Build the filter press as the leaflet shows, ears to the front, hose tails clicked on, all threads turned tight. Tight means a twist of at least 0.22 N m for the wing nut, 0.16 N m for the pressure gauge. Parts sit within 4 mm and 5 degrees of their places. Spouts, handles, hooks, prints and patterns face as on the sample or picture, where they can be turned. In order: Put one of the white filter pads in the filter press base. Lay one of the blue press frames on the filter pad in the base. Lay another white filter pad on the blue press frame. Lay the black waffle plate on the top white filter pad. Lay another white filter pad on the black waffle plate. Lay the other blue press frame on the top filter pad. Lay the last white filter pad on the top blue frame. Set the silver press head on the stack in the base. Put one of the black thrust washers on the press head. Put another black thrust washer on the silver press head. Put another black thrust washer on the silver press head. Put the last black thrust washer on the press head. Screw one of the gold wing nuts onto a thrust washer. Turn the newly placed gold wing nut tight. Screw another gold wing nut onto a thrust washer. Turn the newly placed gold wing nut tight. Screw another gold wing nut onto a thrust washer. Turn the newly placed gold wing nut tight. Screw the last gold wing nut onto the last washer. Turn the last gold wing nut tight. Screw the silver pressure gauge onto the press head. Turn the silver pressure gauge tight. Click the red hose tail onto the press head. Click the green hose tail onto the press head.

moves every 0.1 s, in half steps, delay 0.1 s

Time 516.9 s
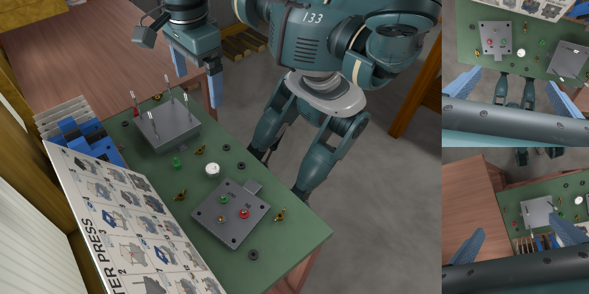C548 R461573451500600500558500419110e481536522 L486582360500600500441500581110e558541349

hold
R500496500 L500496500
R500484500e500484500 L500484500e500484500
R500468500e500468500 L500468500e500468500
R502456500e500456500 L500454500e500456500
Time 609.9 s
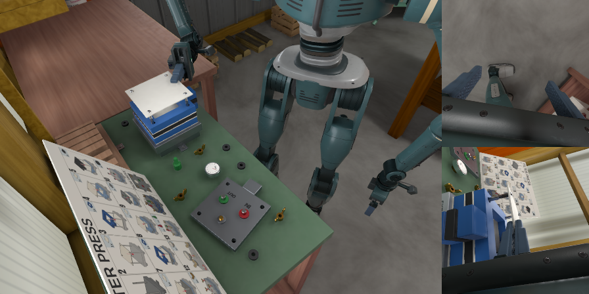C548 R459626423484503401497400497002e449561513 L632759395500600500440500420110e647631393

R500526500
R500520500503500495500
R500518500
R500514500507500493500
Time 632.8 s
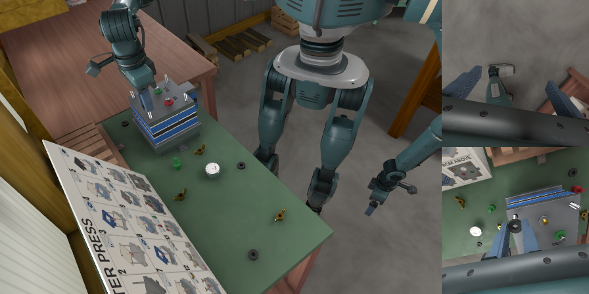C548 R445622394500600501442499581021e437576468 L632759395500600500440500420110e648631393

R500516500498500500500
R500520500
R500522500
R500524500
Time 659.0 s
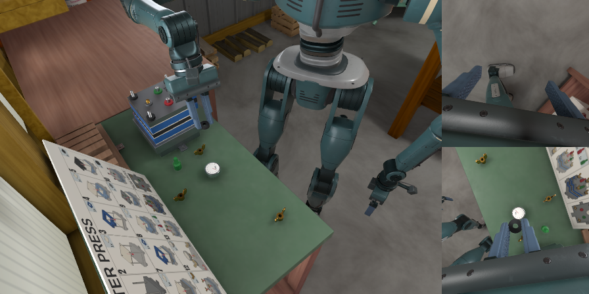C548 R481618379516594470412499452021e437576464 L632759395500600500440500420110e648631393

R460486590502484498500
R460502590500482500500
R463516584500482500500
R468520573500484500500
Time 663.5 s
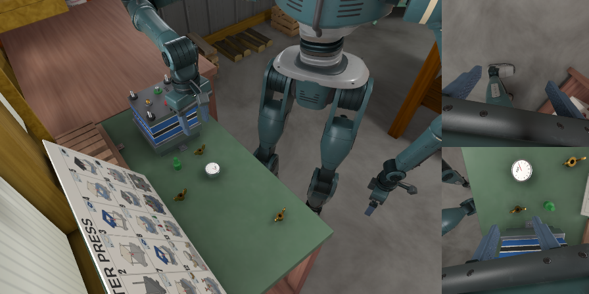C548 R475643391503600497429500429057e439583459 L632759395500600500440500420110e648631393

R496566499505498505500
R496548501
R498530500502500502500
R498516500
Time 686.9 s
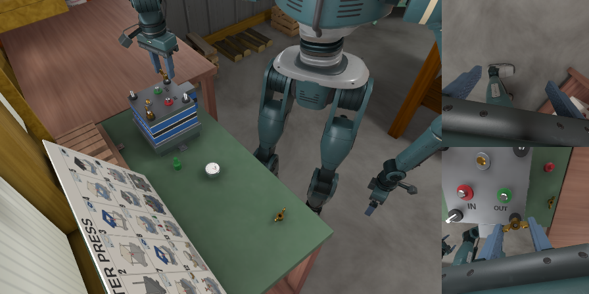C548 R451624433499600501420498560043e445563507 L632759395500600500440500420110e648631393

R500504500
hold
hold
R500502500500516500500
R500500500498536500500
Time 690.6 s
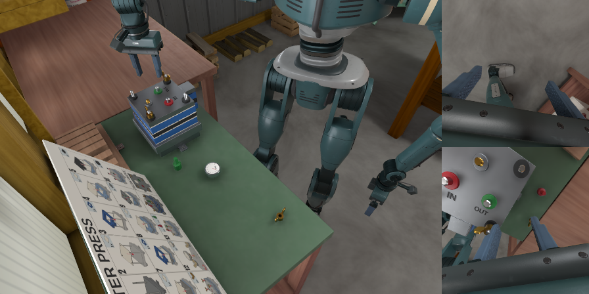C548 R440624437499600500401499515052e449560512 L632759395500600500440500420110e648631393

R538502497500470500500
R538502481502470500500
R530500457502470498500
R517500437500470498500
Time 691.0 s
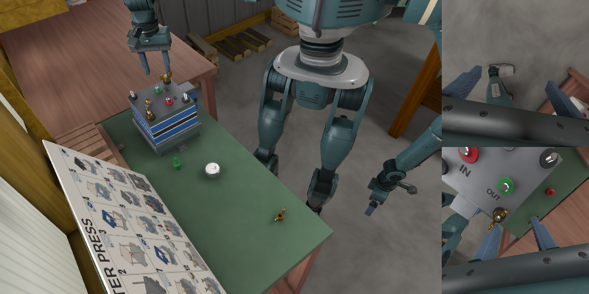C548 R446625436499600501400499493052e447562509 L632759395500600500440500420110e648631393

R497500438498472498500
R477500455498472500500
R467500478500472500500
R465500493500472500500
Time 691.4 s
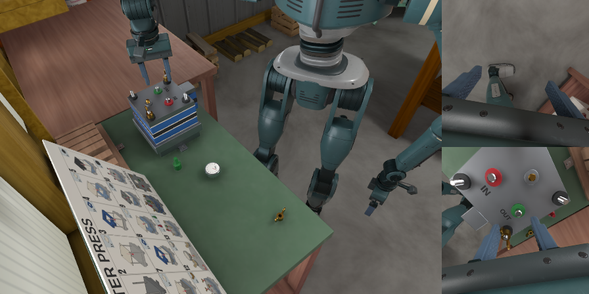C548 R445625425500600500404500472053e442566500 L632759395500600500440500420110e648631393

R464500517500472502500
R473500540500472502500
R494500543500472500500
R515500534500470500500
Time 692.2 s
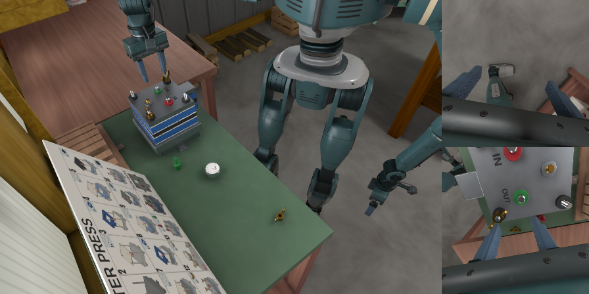C548 R446625433499600500423499436052e445563506 L632759395500600500440500420110e648631393

R533500449500470498500
R509500452500472498500
R488500461500472500500
R476500471498472500500e490506475
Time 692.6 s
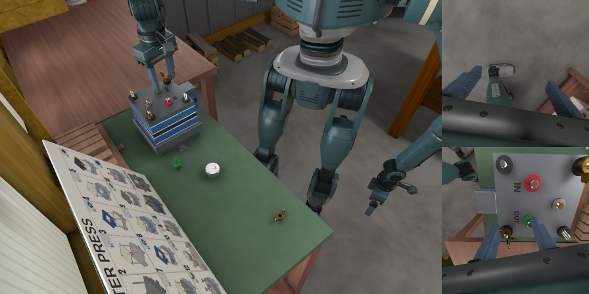C548 R451625424500600501439500421053e441568497 L632759395500600500440500420110e648631393

R460500491498472500500e498494500
R454500515500472500500
R468502533500472500500
R491502538500470500500
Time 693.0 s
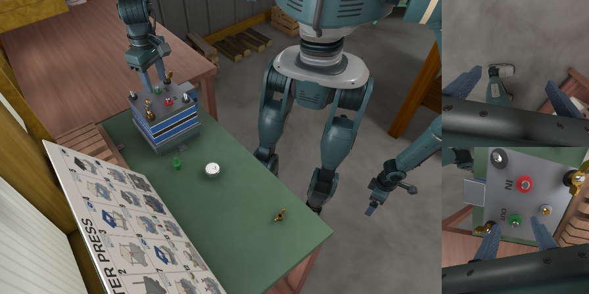C548 R443625423500600500456500410052e442566499 L632759395500600500440500420110e648631393

R515500534500470500500
R529500530500472502500
R541500516500484500500
R545500506
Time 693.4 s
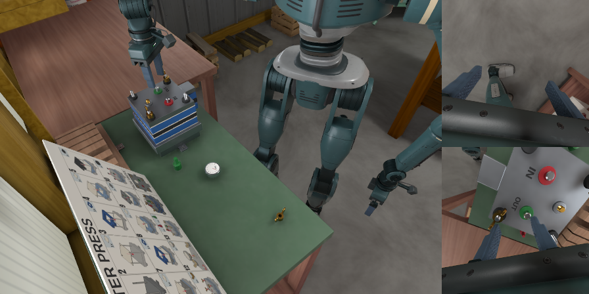C548 R446625430499600500476499403052e444563505 L632759395500600500440500420110e648631393

R530500510
R511500521502500500500
R499500518
hold
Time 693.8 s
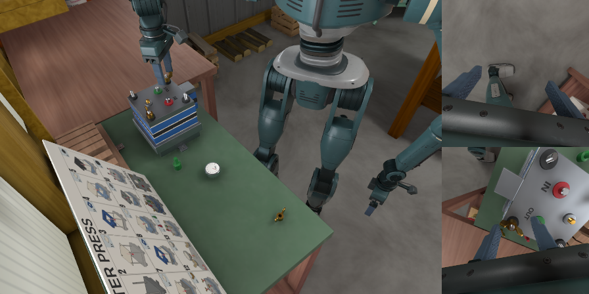C548 R451625432499600500476500403052e446562507 L632759395500600500440500420110e648631393

hold
R500500500500500500472
hold
R500500500
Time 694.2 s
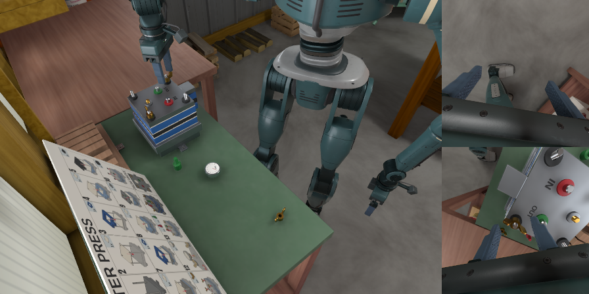C548 R451625433499600500476500403046e446562507 L632759395500600500440500420110e648631393

hold
hold
hold
R500500500500506500500
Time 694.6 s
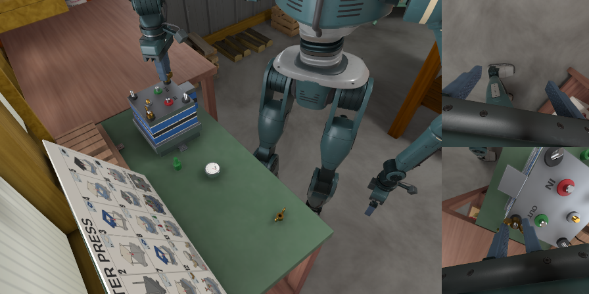C548 R451625433499600500476500403024e446562507 L632759395500600500440500420110e648631393

R500500500500544500500
R500500500500584500500
R500500500500604500500
R500500498498608500500
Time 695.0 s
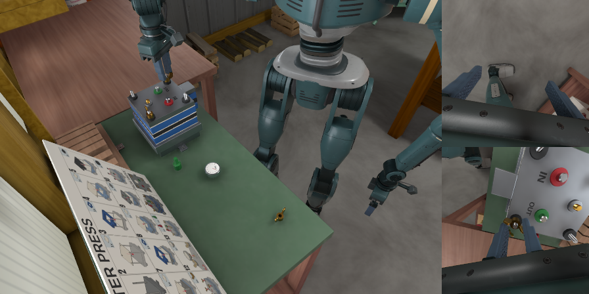C548 R451625433499600501441500419025e446562507 L632759395500600500440500420110e648631393

R500500498498610500500
R500500498500610500500
R500500498500612500500
R500500498500604500500
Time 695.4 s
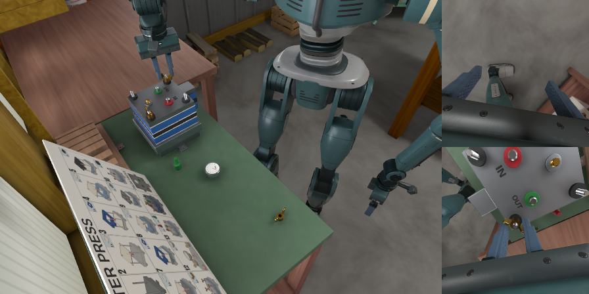C548 R451625433499600501401500483026e446562507 L632759395500600500440500420110e648631393

R498500498498570500500
hold
hold
hold
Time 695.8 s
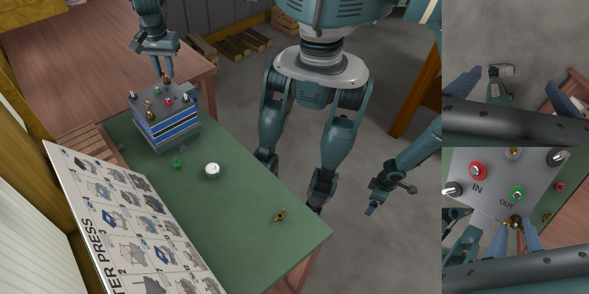C548 R451625433499600500402499521027e446562507 L632759395500600500440500420110e648631393

R498498498500500500505
R498496498500492500500
R500486500500486500500
R501476504500480500500
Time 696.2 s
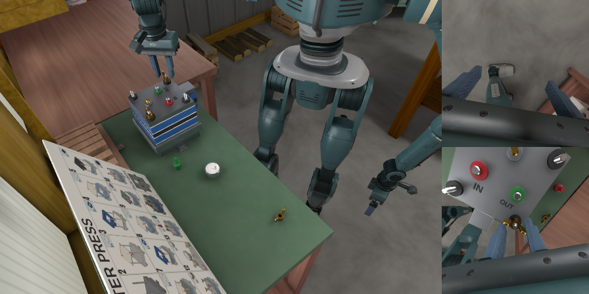C548 R451624433500600500401500515032e446562507 L632759395500600500440500420110e648631393

R492470513498478500500
R481472525494476499525
R469486539490472497500
R462504548488470498500
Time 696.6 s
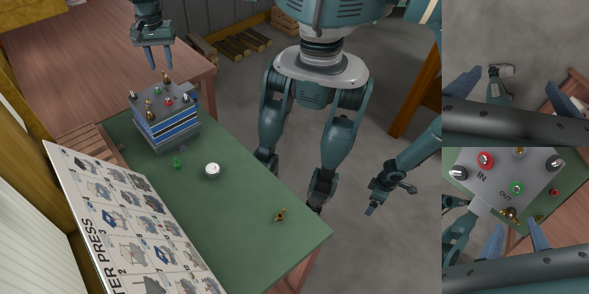C548 R447619437500600496400500497050e450557514 L632759395500600500440500420110e648631393

R464528545490470497500
R469546537490470497500
R474562530490472497500
R476574528490474497500
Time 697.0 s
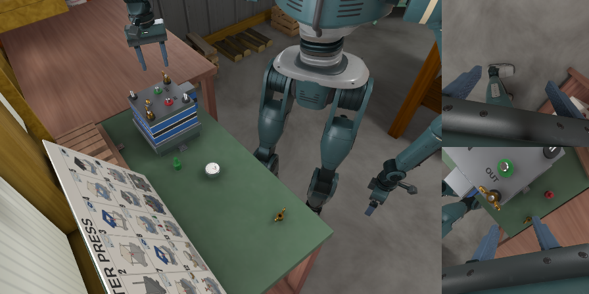C548 R440628446504599489403501475057e457552522 L632759395500600500440500420110e648631393

R474580530490476499500e502504502
R471582534492478499500e498508500
R473578534494482499500
R474572532496486499500
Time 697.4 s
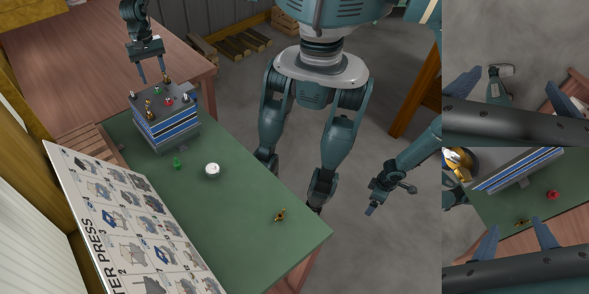C548 R435645453507598484408500460057e457553521 L632759395500600500440500420110e648631393

R480556527496490501500
R484538518496492501500
R491522511
R497512505500498500500
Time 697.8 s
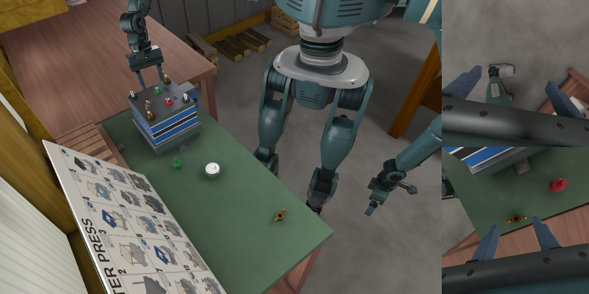C548 R431654457509598482411500455057e455554520 L632759395500600500440500420110e648631393

hold
R500500500
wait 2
R500504500
R502510498
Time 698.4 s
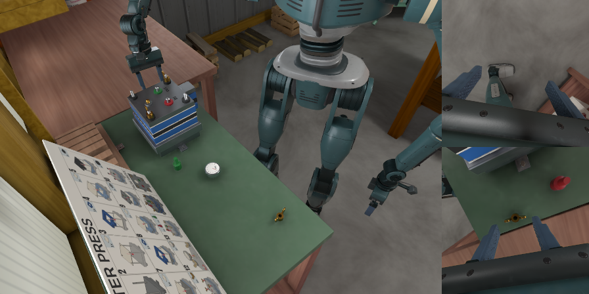C548 R431655458509598482411500454057e455554519 L632759395500600500440500420110e648631393

R501520496
R501526496500498500500
R501528496
R503524495
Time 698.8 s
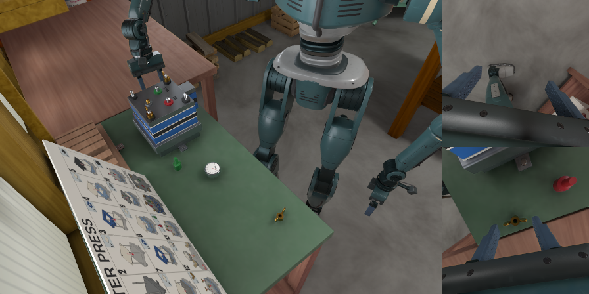C548 R432659457509598482411500454057e453556517 L632759395500600500440500420110e648631393

R504518497
R502510498
hold
hold
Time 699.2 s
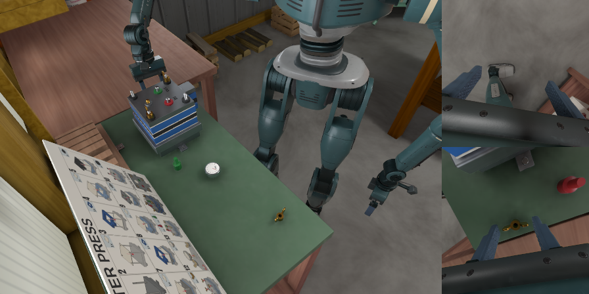C548 R432662456509598482411500454057e451557516 L632759395500600500440500420110e648631393

R498500500500500500460
R498500500500500500460
R500500500500500500460
R500498500500500500460
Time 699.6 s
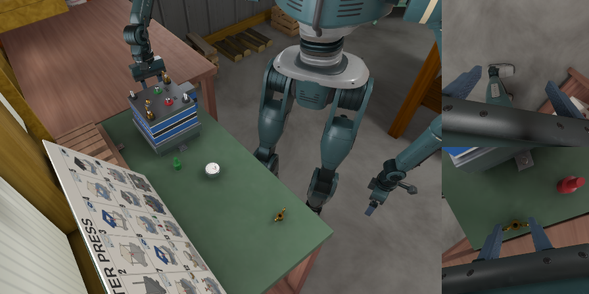C548 R432662456509598482411500454044e451557516 L632759395500600500440500420110e648631393

R500498500500500500490
R500492500500500500490
R500484500500500500490
R500470498500504500500
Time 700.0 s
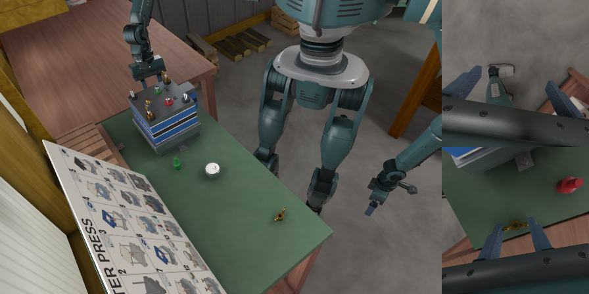C548 R432660456509598483411500454043e452557516 L632759395500600500440500420110e648631393

R499458494500508500500
R494450485500518500500
R490446475500526500500e512498514
R490442469500534500500
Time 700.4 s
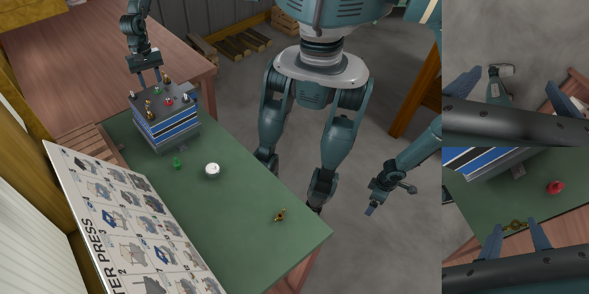C548 R431650453506598482406500465043e455555519 L632759395500600500440500420110e648631393

R489440465500536500500
R490432459500538500500
R493426450500538500500
R498420444500538500500
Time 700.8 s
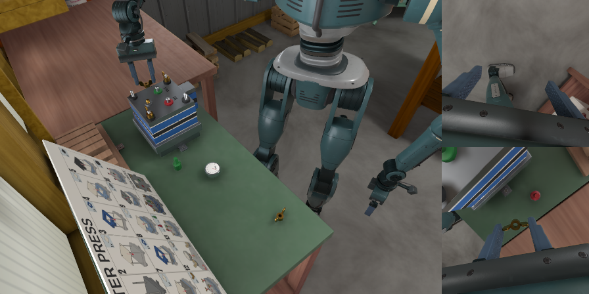C548 R429636444501598480400499491043e455554520 L632759395500600500440500420110e648631393

R500418439500538500500
R501414437498538500500
R501416437498538498500
R502430441500536498500
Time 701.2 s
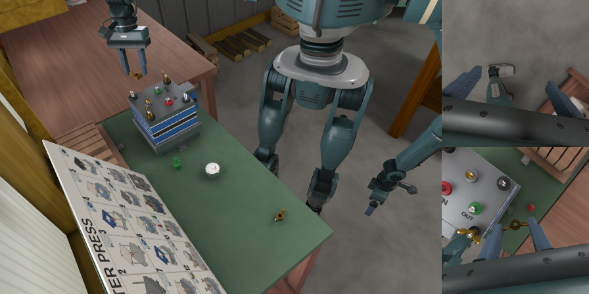C548 R429618431495598480402499519043e451557515 L632759395500600500440500420110e648631393

R500450445500536500500
R497478452500538500500
R498502460500538500500
R497518468500534500500
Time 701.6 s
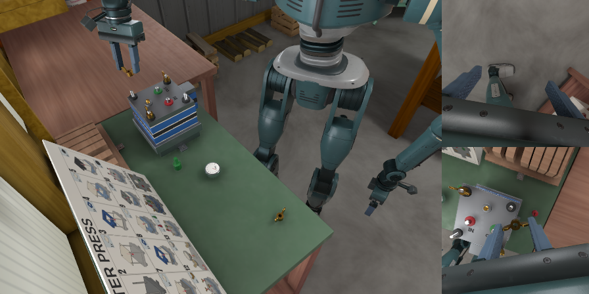C548 R429612421491598482410500545043e445562505 L632759395500600500440500420110e648631393

R496524474500528500500
R497524482500522500500
R500518488500516500500
R501510492
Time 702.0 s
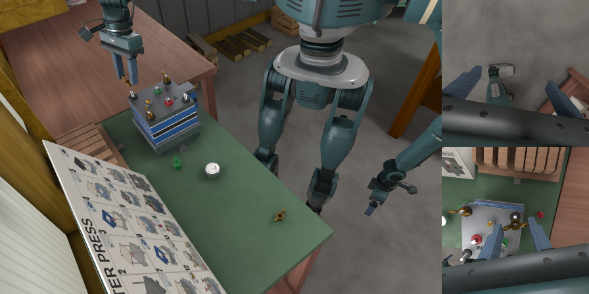C548 R428617417488598484419500559043e442565501 L632759395500600500440500420110e648631393

R499504496500504500500
hold
hold
R500504500501500504500
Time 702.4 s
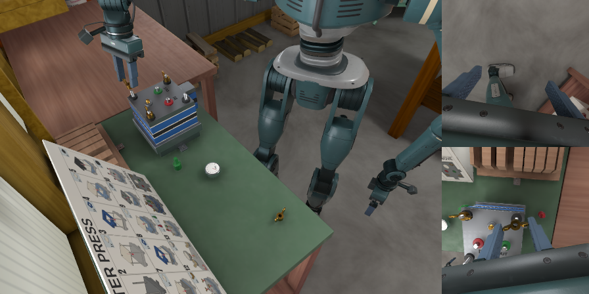C548 R428618416487598484421500561043e442565500 L632759395500600500440500420110e648631393

R500510500
R500514500502500502500
R500516500
R500518500
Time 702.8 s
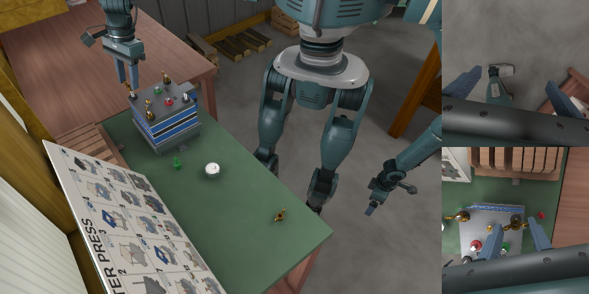C548 R428620416486598485421498561043e442566499 L632759395500600500440500420110e648631393

R500518500
R500518500
R500516500
hold
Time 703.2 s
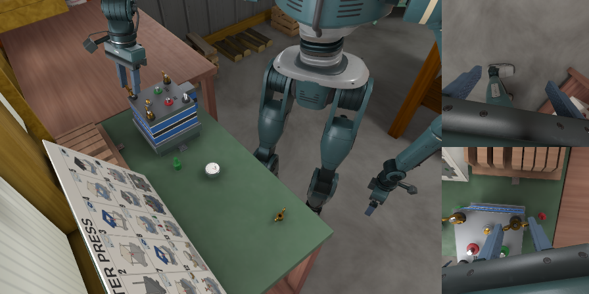C548 R428624416486598485421498561043e442566499 L632759395500600500440500420110e648631393

R500502500
hold
hold
R500500500500516500500
R500498500500530500500
